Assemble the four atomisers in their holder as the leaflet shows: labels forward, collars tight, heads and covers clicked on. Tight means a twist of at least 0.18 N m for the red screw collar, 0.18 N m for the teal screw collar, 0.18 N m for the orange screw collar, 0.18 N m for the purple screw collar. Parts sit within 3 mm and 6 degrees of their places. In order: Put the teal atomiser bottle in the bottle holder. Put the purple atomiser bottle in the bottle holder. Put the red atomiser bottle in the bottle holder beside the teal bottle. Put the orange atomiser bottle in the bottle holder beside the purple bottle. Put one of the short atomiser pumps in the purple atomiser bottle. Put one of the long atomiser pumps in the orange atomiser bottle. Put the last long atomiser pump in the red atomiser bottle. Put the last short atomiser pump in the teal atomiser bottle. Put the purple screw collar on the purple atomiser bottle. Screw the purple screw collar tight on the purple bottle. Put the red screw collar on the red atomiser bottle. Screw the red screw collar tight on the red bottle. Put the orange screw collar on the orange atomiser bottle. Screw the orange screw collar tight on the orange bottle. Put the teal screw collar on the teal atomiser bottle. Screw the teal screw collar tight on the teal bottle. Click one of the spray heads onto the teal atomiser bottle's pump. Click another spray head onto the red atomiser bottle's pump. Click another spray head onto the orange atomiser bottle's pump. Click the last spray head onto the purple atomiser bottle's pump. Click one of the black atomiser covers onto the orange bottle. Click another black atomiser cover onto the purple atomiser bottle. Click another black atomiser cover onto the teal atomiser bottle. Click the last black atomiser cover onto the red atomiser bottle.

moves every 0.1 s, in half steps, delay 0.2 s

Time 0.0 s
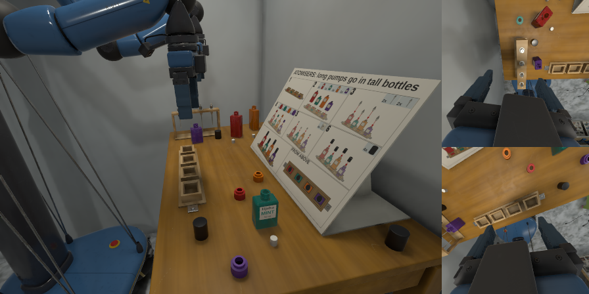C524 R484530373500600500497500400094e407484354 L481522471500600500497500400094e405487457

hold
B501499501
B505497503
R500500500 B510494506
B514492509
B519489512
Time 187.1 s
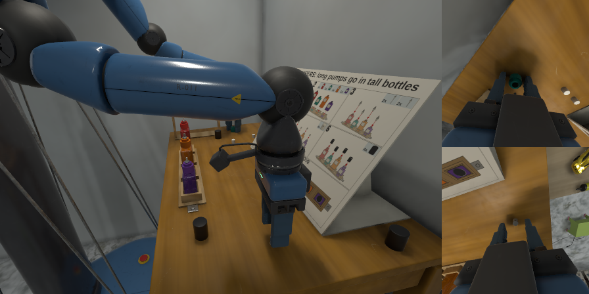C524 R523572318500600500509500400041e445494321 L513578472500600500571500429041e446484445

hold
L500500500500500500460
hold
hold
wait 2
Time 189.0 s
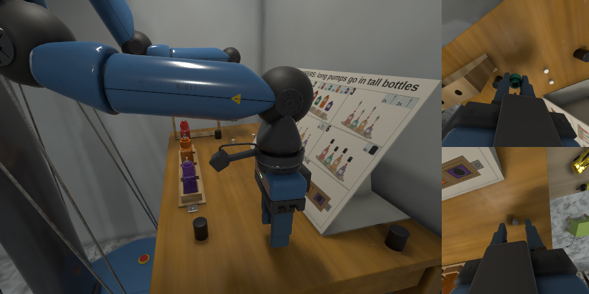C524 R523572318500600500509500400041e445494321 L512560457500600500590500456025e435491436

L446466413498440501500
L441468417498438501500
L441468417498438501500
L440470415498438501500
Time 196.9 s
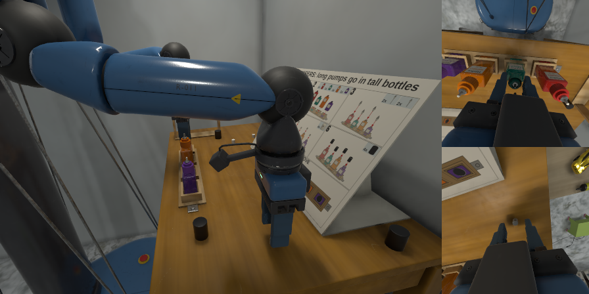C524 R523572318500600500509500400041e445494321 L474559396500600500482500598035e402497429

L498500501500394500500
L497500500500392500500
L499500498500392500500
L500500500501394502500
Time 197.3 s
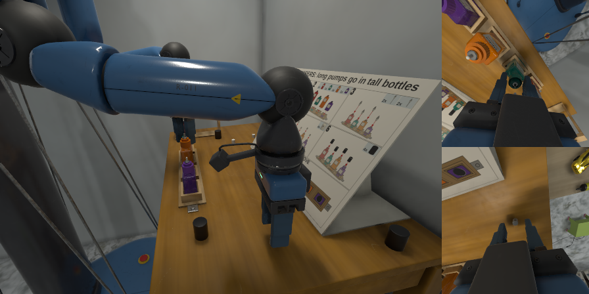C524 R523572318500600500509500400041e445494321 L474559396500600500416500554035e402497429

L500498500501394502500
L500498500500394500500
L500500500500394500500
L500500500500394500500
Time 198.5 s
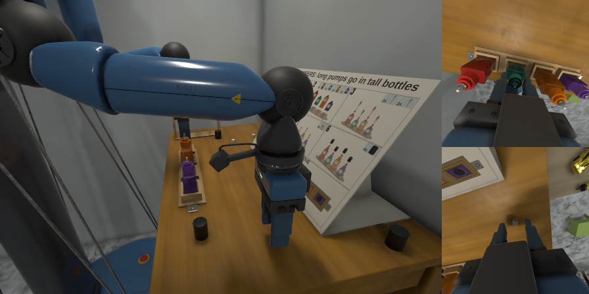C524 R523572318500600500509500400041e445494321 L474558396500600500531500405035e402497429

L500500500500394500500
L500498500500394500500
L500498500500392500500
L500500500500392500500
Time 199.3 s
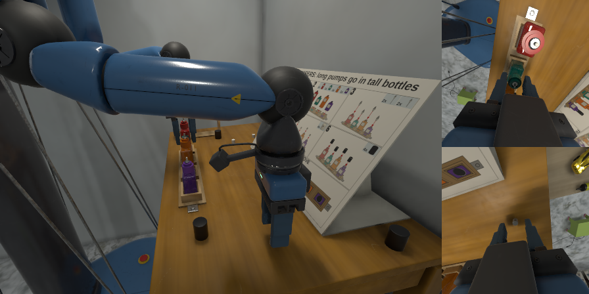C524 R523572318500600500509500400041e445494321 L474558396500600500593500538035e402497429

L498498501502458499500
L500498500500486500500
hold
hold
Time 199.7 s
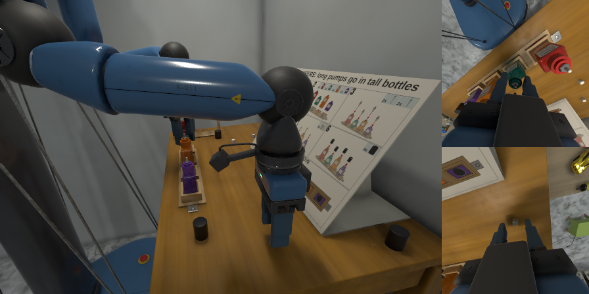C524 R523572318500600500509500400041e445494321 L474558396500600500559500581035e402497429

L500500500500502500465
hold
hold
hold
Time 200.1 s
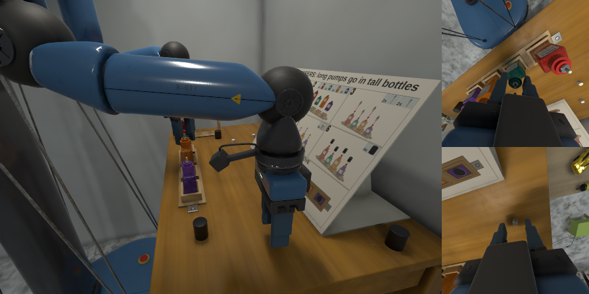C524 R523572318500600500509500400041e445494321 L474558396500600500558500581035e402497429

hold
hold
L500500500500506500500
L500500500500534500500
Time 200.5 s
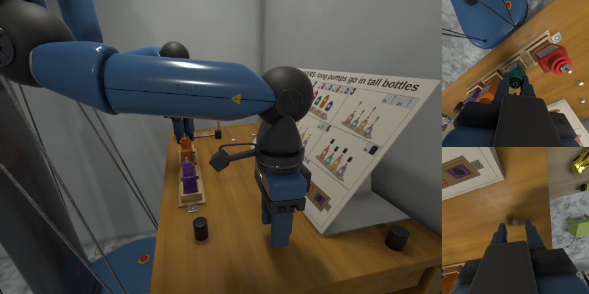C524 R523572318500600500509500400041e445494321 L474558396500600500558500581026e402497429

L500500500500566500500
L500500500500592500500
L500500500500608500500
L500500500500614500500
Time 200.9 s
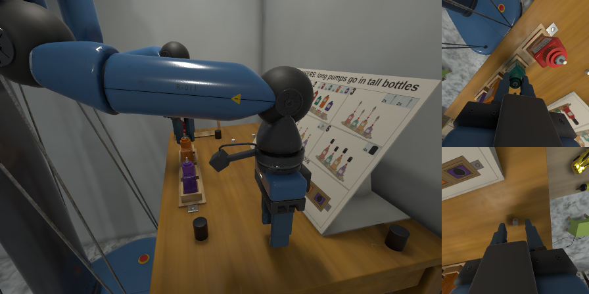C524 R523572318500600500509500400041e445494321 L474558396500600500578500563026e402497429

L500500500500614500500
L500500500500614500500
L500500500500616500500
L500500500500616500500
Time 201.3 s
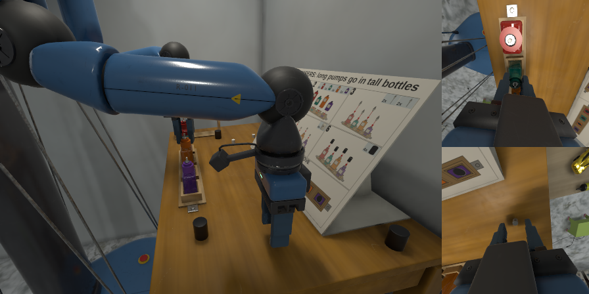C524 R523572318500600500509500400041e445494321 L474558396500600500599500483026e402497429

L500500500500614500500
L500500500500614500500
L500500500500614500500
L500500500500616500500
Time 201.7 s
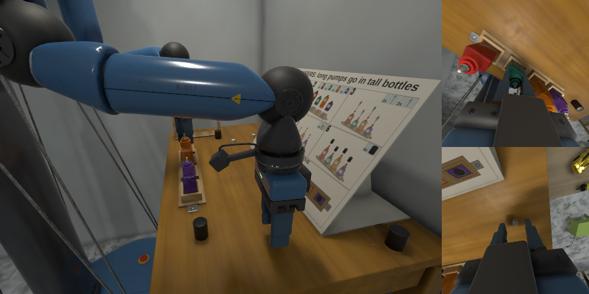C524 R523572318500600500509500400041e445494321 L474558396500600500550500413026e402497429

L500500500500616500500
L500500500500614500500
L498500501500614500500
L498500501500616500500
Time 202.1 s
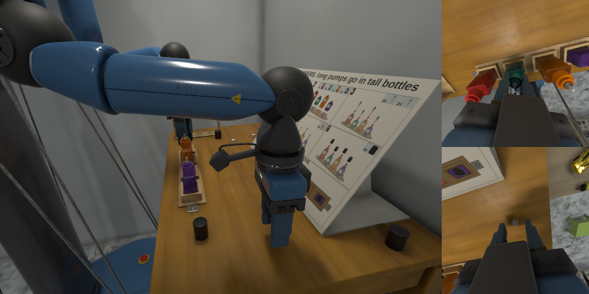C524 R523572318500600500509500400041e445494321 L474559396500600500465500407026e402497429

L500500500500616500500
L500500500501614502500
L500500500502614499500
L498500501500616500500
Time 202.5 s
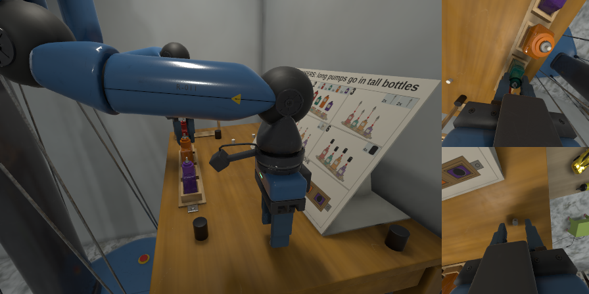C524 R523572318500600500509500400041e445494321 L474559396500600500405500468026e402497429

L498500501500616500500
L500500500500614500500
L500500500500614500500
L500500500500616500500
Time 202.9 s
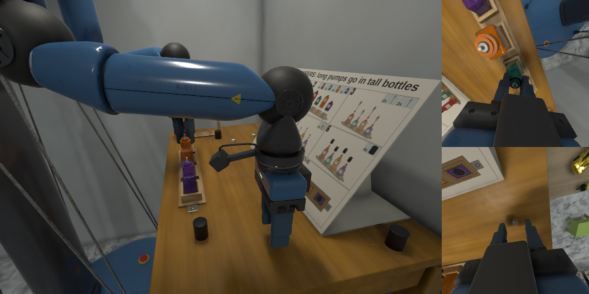C524 R523572318500600500509500400041e445494321 L474559396500600500415500553026e402497429

L500500500500612500500
L500500500500600500500
L500500500500582500500
L500500500500548500500
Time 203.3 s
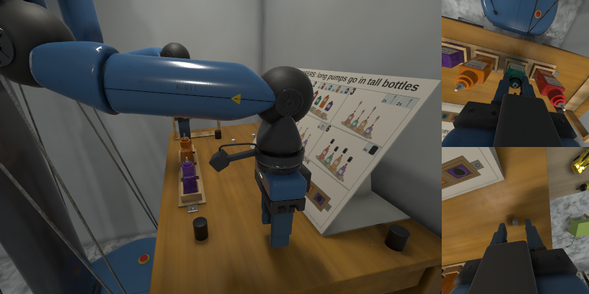C524 R523572318500600500509500400041e445494321 L474559396500600500486500599026e402497429

hold
hold
hold
L500500500500500500510
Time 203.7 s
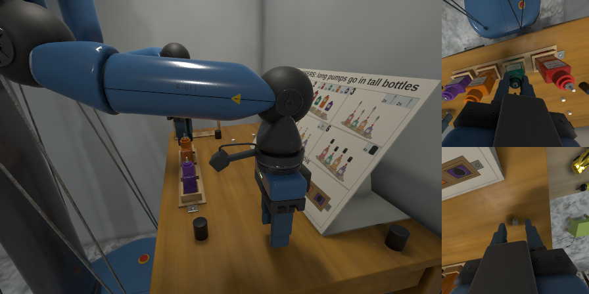C524 R523572318500600500509500400041e445494321 L474559396500600500525500597026e402497429

L500500500500500500509
hold
hold
L500498500499482498500
L498498501499452498500
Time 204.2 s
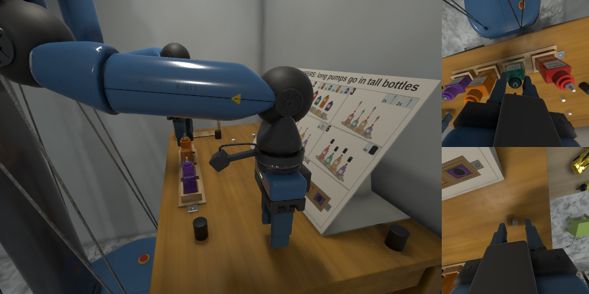C524 R523572318500600500509500400041e445494321 L474559396500600500525500597035e402497429

L498500501500426500500
L500500500500406500500
L502500499500396500500
L500500500500394500500
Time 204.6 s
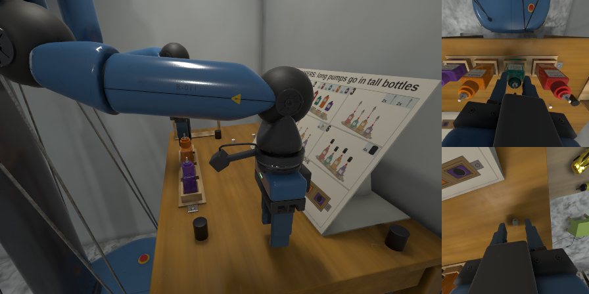C524 R523572318500600500509500400041e445494321 L474559396500600500492500600035e401497429

L500500500501394502500
L499498498501392502500
L499498498500392500500
L498500501500394500500
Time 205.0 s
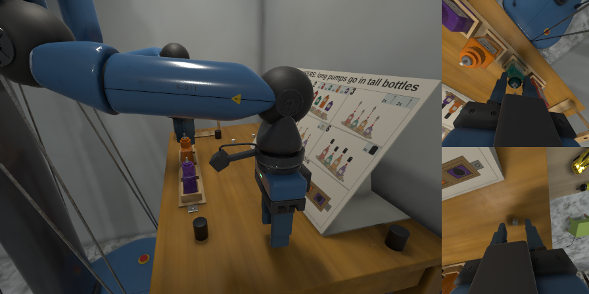C524 R523572318500600500509500400041e445494321 L474559396500600500422500563035e402497429

L498500501500394500500
L500500500500394500500
L500500500500394500500
L500500500500394500500
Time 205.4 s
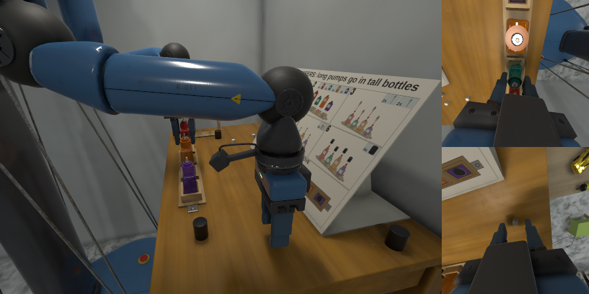C524 R523572318500600500509500400041e445494321 L474559396500600500401500486035e402497429

L500500500500392500500
L500498500500392500500
L500498500500394500500
L500500500500394500500
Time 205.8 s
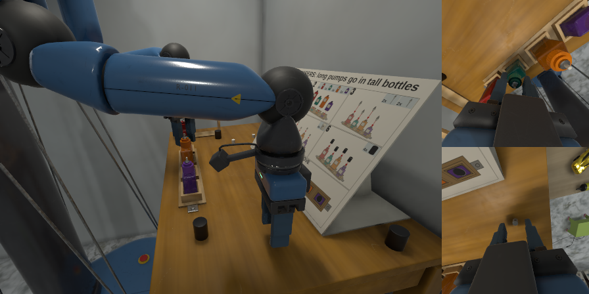C524 R523572318500600500509500400041e445494321 L474559396500600500443500418035e402497429

L500500500500394500500
L500500500500394500500
L500500500500394500500
L500500500500394500500
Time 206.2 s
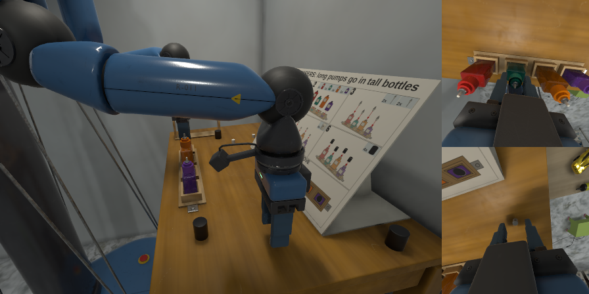C524 R523572318500600500509500400041e445494321 L474559396500600500521500402035e402497429

L500498500500392500500
L500498500500392500500
L500500500500394500500
L500500500500394500500
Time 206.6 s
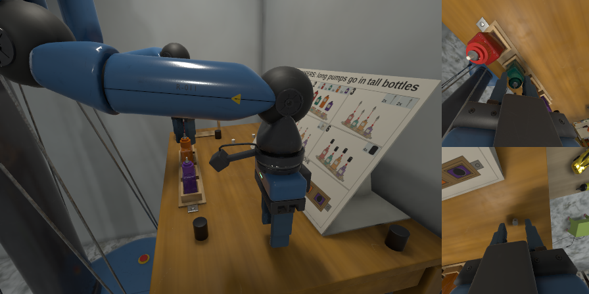C524 R523572318500600500509500400041e445494321 L474559396500600500586500449035e402497429

L500500500500394500500
L500500500500392500500
L499500498500400500500
L499498498502414499500
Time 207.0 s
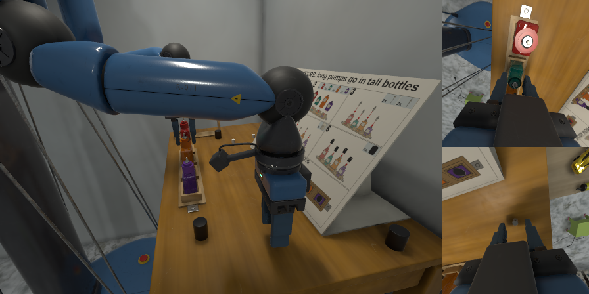C524 R523572318500600500509500400041e445494321 L474559396500600500596500528035e402497429

L500498500502440499500
L498500501500474500500
hold
L500500500
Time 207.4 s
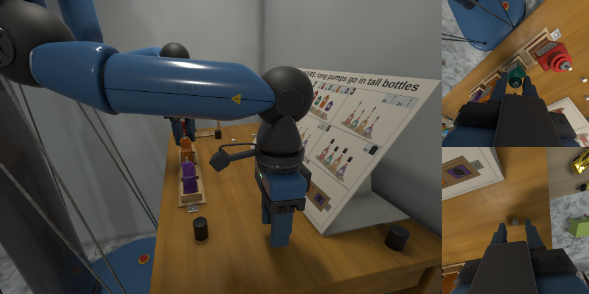C524 R523572318500600500509500400041e445494321 L474559395500600500561500579035e402497429

hold
L500500500500500500465
hold
hold
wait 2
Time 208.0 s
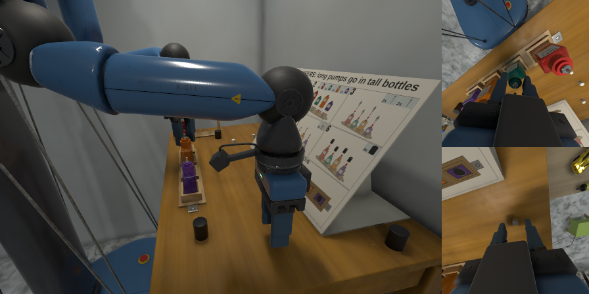C524 R523572318500600500509500400041e445494321 L474559396500600500559500581035e402497429

hold
L500498500500518500500
L500498500500550500500
L500500500500580500500
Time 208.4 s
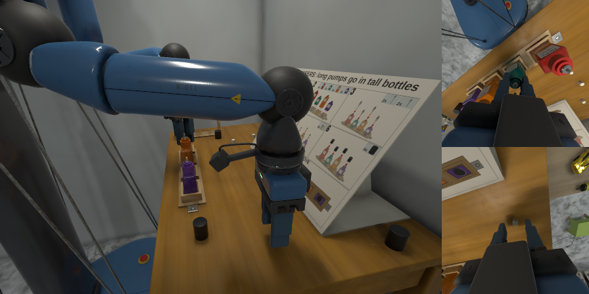C524 R523572318500600500509500400041e445494321 L474559396500600500560500580026e402497429

L500500500500602500500
L500500500500612500500
L500500500500614500500
L500500500500614500500
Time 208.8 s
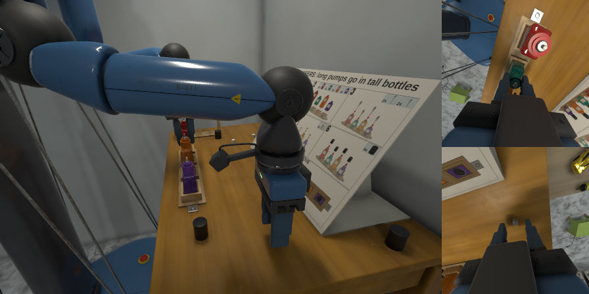C524 R523572318500600500509500400041e445494321 L474559396500600500593500537026e402497429

L500500500498616501500
L500500500498616501500
L499500498500614500500
L499500498500614500500
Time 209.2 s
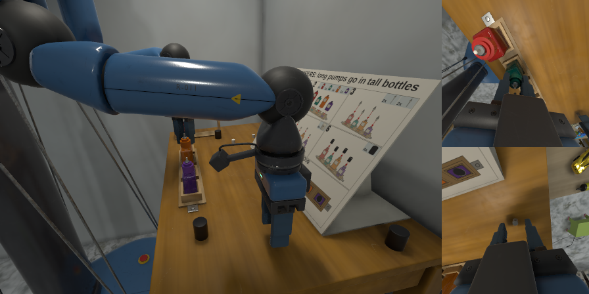C524 R523572318500600500509500400041e445494321 L474559396500600500582500442026e402497429

L498500501500614500500
L498498501500614500500
L500500500500616500500
L500500500501616502500
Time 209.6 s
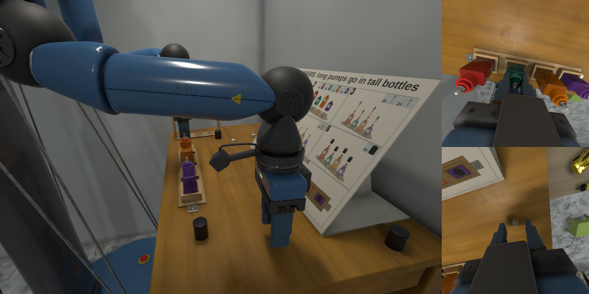C524 R523572318500600500509500400041e445494321 L474559396500600500508500400026e402497429

L500500500501614502500
L498500501500614500500
L498500501500616500500
L498500501500614500500
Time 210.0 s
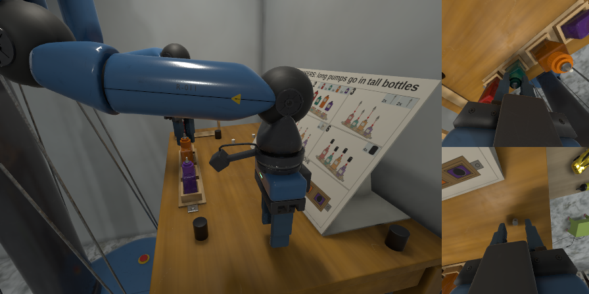C524 R523572318500600500509500400041e445494321 L474559396500600500436500423026e402497429

L498500501502614499500
L500500500502614499500
L500500500501614502500
L500498500501616502500
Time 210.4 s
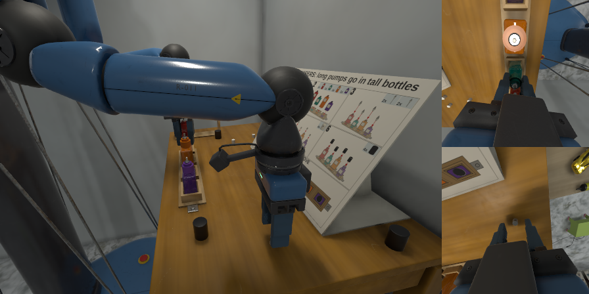C524 R523572318500600500509500400041e445494321 L474559396500600500401500511026e401497429

L498498501500616500500
L498500501499614498500
L500500500500614500500
L500500500502608499500
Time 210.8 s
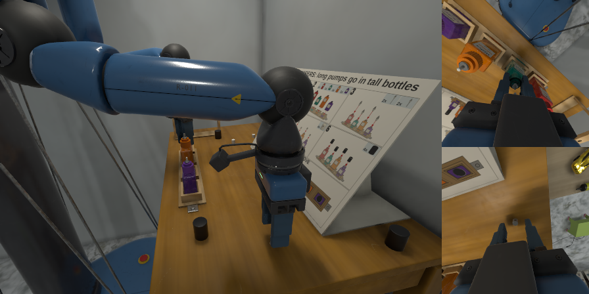C524 R523572318500600500509500400041e445494321 L474559396500600500445500584026e402497429

L500500500500594500500
L500500500500564500500
L500498500500528500500
hold
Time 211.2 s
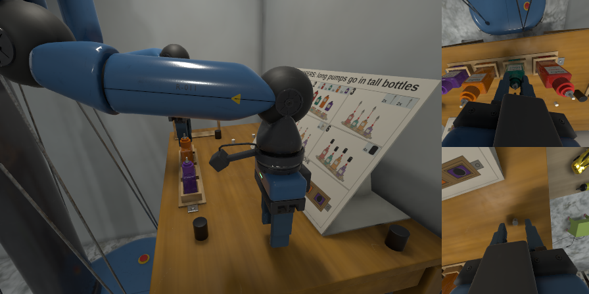C524 R523572318500600500509500400041e445494321 L474560396500600500517500598026e402497429

hold
L500500500
L500500500500500500510
L500500500500500500509
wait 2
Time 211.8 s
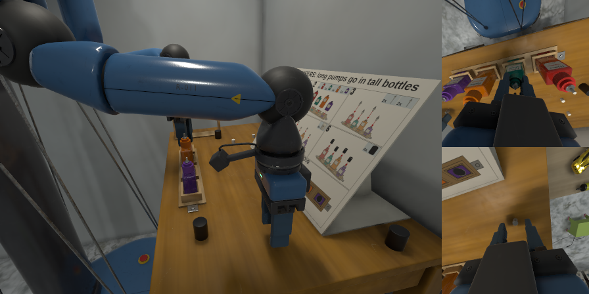C524 R523572318500600500509500400041e445494321 L474560396500600500524500597026e402497429

hold
hold
L500498500500484500500
L500500500500452500500
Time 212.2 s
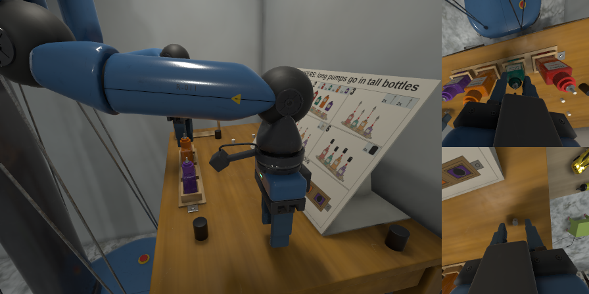C524 R523572318500600500509500400041e445494321 L474560396500600500524500597035e402497429

L500500500500422500500
L500500500500402500500
L500498500500394500500
L500500500500392500500
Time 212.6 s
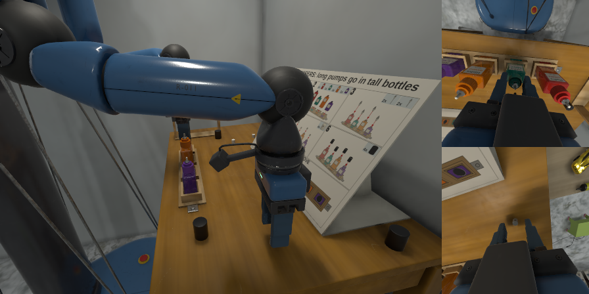C524 R523572318500600500509500400041e445494321 L474560396500600500480500598035e402497429

L500500500500390500500
L498500501500390500500
L498498501500390500500
L500500500500390500500
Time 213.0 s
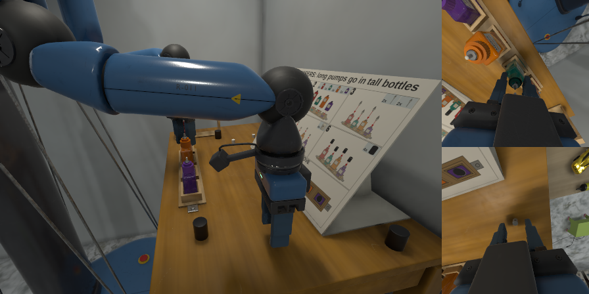C524 R523572318500600500509500400041e445494321 L474560396500600500414500551035e402497429

L500500500500398500500
L500500500500412500500
L499498498501440502500
L499498498501474502500
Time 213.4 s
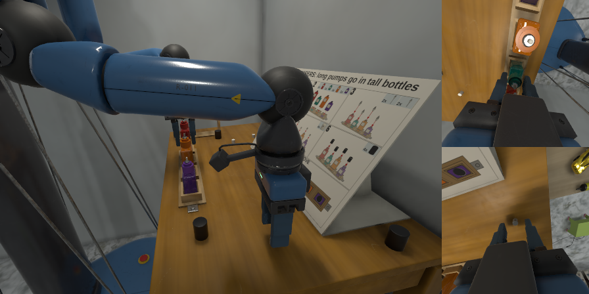C524 R523572318500600500509500400041e445494321 L474560396500600500403500474035e402497429

L500500500500494500500
hold
hold
L500500500500500500484
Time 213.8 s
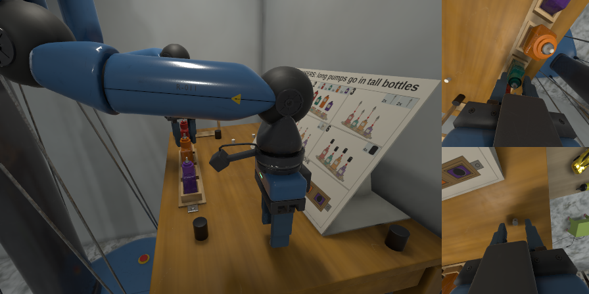C524 R523572318500600500509500400041e445494321 L474560396500600500410500456035e402497429

hold
hold
hold
hold
hold
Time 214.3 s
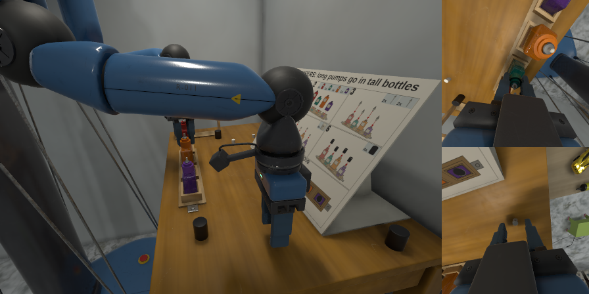C524 R523572318500600500509500400041e445494321 L474560396500600500410500456026e402497429

L500498500500518500500
L500498500500552500490
L500500500500582500500
L500500500500600500500
L500500500500602500500
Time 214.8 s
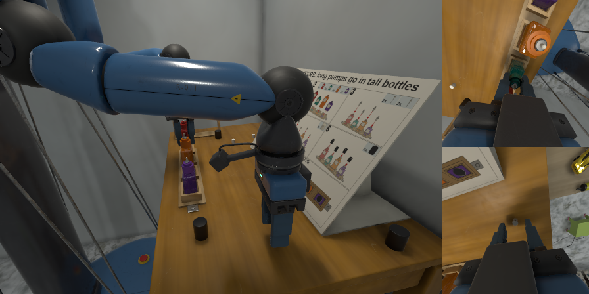C524 R523572318500600500509500400041e445494321 L474560396500600500404500473026e402497429

L500500500500592500500
L500500500500572500500
L500500500500548500500
L500500500500532500500
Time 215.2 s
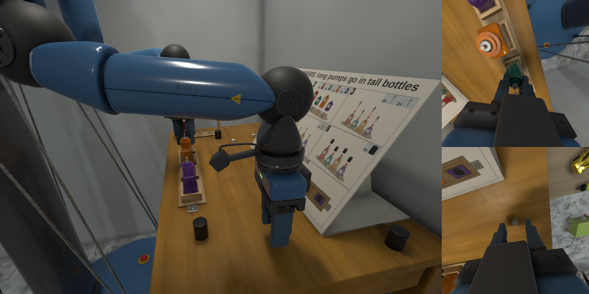C524 R523572318500600500509500400041e445494321 L474560396500600501411500545026e402497429

L500500500500528500500
L498498501500528500500
L498498501500528500500
L500500500500528500500
